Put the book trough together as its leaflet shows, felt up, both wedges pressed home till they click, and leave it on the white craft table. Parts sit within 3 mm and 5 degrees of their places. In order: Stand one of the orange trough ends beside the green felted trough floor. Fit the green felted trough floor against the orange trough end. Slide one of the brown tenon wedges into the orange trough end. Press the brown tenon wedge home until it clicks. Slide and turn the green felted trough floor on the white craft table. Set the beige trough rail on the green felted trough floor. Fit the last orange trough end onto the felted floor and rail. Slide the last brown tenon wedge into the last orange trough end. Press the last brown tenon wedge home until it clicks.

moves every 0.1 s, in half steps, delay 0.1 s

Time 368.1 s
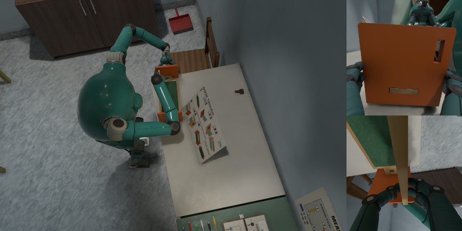C565 R460920512497584555400499496006t500488644i512511646m488511646e483897414 L472938536507497400400500493126t500588637i512414640m488414639e408894598

R492520501492496499500 L501498484
R494516502494498500500 L499500488
R496512502496498500500 L499500492
hold
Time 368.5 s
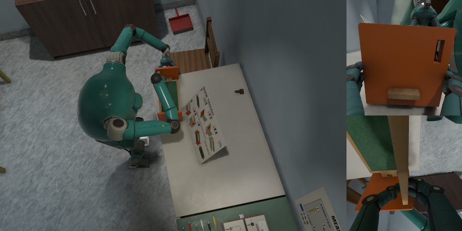C565 R459923513496586551400499494006t500488644i512511646m488511646e482897415 L472938534507496400400500493126t500588637i512414640m488414639e408895598

R498500500498500500500 L500498498
hold
R500500500
hold
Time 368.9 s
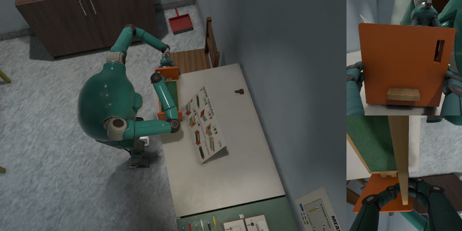C565 R458924513496587550400499493006t500488644i512511646m488511646e482896416 L472938534507496400400500493126t500588637i512414640m488414639e408895598

hold
hold
L501498490498504500500
L501498482496508500500
L501500482
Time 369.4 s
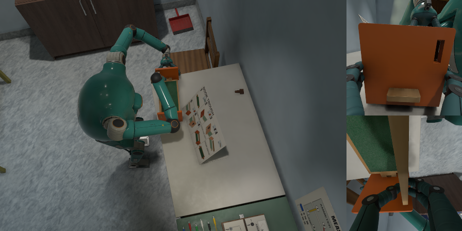C565 R458924513496587550400499493006t500488644i512511646m488511646e482897416 L472938532504495400400500496126t500588637i512415640m488414639e410896597

L501500486
R500498500
R502498500502502500500
R504498502
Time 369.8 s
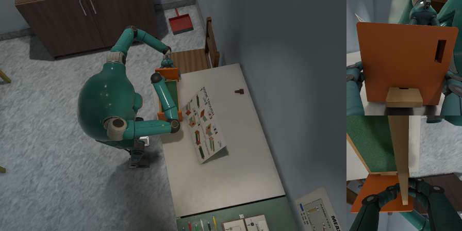C565 R459924512496587550400499494006t500488644i512511646m488511646e482897416 L472938531503495400400500497126t500588637i512414639m488414639e410897597

R504498502
R504498502500502500500t500522489m500481491
R504500500
R502502500 L498498498500496500500
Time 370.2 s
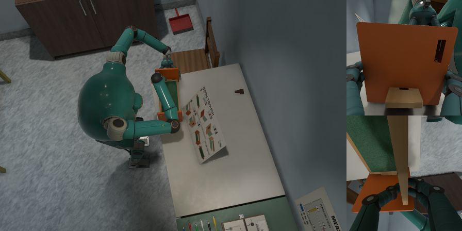C565 R459924513496586550400499495006t500488644i512511646m488512646e482897416 L472938530503495400400500497126t500588637i512414639m488414639e410897597

R502504500498500498500
R500504502 L498498498500496500500
R500504502498500500500 L500498500500494500500
L500498498
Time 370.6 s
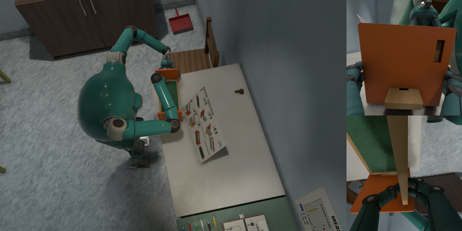C565 R459924513497587549400499494006t500488644i512511646m488511646e482896417 L472938530506494400400500494126t500588637i512414640m488414639e409897597

R500500500 L500498496
Li500520508
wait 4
L500498496
L500498494
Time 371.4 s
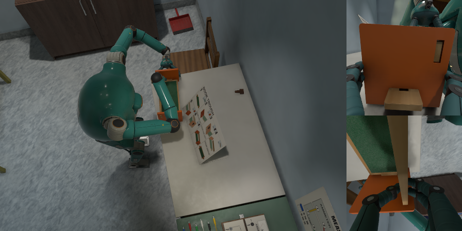C565 R459924513496587549400499494006t500488644i512511646m488511646e482896417 L472938530507494400400500493126t500588637i512415640m488414639e409897597

L501498492
L501498492
L501500490502500500500
L501500490504500500500
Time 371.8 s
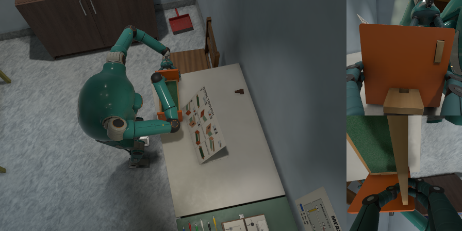C565 R459924513497587549400499494006t500488644i512511646m488511646e482896417 L472938528507495400400500493126t500588637i512414640m488414639e409897597

R500504502498500500500 L500504494500498500500
R498508506 L498510496496498500500
R497510508496500500500 L498512500494500502500
R499508508496500500500 L500510500494500502500
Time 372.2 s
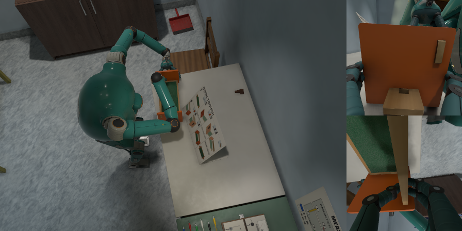C565 R459926513497588547400499495006t500488644i512511646m488511646e482896418 L472940528507493400400500493126t500588637i512414640m488414639e409899597

R500504506 L500506498
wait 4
Rt500511495i500490496m500490496 Lt500487506i500510504m500510504
Rt500501500i500499500m500499500 Lt500501500i500500501m500500501
Rt500499500i500501500m500501500 Lt500501499i500499499m500499499
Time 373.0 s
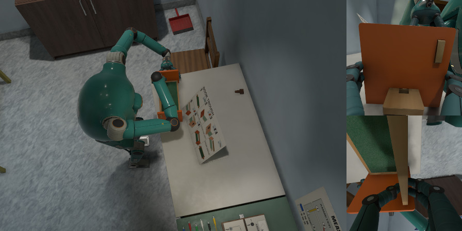C565 R459926514497589546400499494007t500487645i512512646m488512646e482896419 L472941528507491401400500493126t500589637i512414639m488413638e410900596

Rt500498500i500503500m500503500 Lt500502498i500498498m500498498
Rt500497500i500504500m500504500 Lt500503497i500497497m500497497
Rt500492500i500508500m500508500 Lt500506495i500492494m500493495
Rt500491500i500508500m500508500
